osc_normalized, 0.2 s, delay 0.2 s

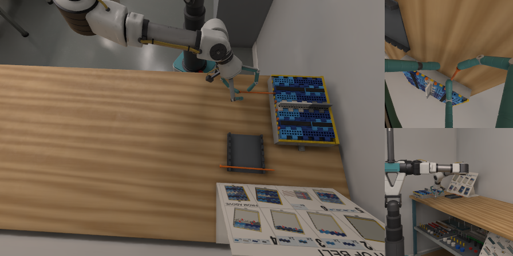R 490 -381 36, 58 5 -81, -29 94 -15, 40, tips 0 -26 167, 23 13 167, -23 13 168. Base. Camera 511 -807 682, -19 28 -94, 84 55 0

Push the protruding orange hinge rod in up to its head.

[0.139, 0.075, 0.007, 0.000, 0.000, 0.000, 0.55, 0.000, 0.000, 0.000, 0.000, 0.000, 0.000, 0.000, 0.000, 0.000, 0.000, 0.000, 0.000]
